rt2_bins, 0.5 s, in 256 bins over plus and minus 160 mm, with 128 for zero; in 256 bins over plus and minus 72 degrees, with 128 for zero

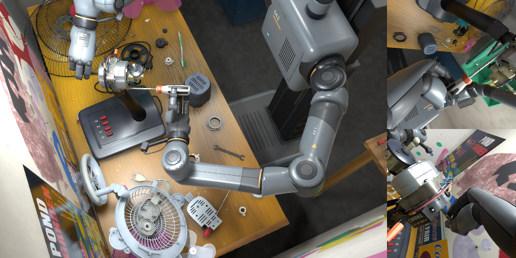R 755 -47 399, 31 11 -95, 34 91 22, 1, tips 17 37 123, 24 54 124, 6 54 124, -14 43 56. L 521 81 382, -29 -83 48, 22 43 87, 21, tips 17 -28 123, 25 -65 125, 6 -65 125, -14 -65 121. Base. Camera 675 587 1384, -16 -35 -93, -94 33 4

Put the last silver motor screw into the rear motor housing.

0 128 128 128 128 128 128 254 128 128 128 128 128 128 128 128 128 128 128 128 129 128 127 98 142 129 239 128 128 128 128 128 128 128 128 127 128 128 128 128 128 128
